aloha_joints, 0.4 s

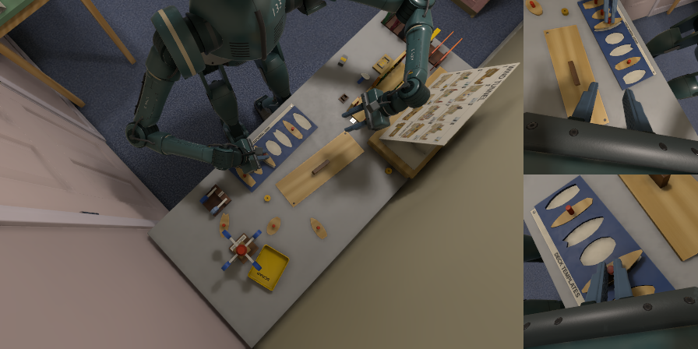R joints 18 48 -32 119 -103 70 -40, 378 -124 781, 9 65 -75, 99 -15 0, 10. L joints 82 49 -77 92 -58 83 -69, 451 139 932, -24 -59 -77, -93 37 0, 38. Torso joints 308. Base. Camera 614 -261 1827, -17 9 -98, 50 87 -1
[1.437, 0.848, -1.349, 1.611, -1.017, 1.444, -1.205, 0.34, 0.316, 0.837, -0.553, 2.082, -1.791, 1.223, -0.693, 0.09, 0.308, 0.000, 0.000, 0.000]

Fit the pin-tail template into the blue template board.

[1.437, 0.848, -1.349, 1.611, -1.017, 1.444, -1.205, 0.34, 0.313, 0.839, -0.552, 2.081, -1.789, 1.220, -0.697, 0.00, 0.308, 0.000, 0.000, 0.000]
